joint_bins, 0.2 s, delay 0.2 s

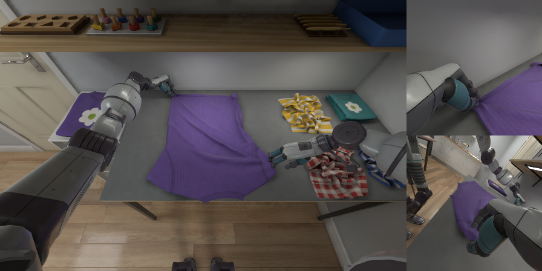R joints 44 80 -57 113 116 -46 -76, 455 -335 855, 1 12 -99, 13 98 12, 40, tips 21 27 153, 29 88 155, 6 88 155. L joints 66 18 -26 40 79 -47 -32, 960 187 828, 7 -49 -87, -92 30 -24, 0, tips 19 -48 154, 31 -61 154, 6 -63 156. Torso joints 523. Base. Head 0 54. Camera 156 0 1487, 58 0 -81, 0 -100 0

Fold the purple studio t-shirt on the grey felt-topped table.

140 126 124 125 125 126 140 86 128 128 128 128 128 128 128 128 128 127 128 128 128 128 128 128 0 128 128 128 128 128 128 128 128 128 128 128 128 128 128 128
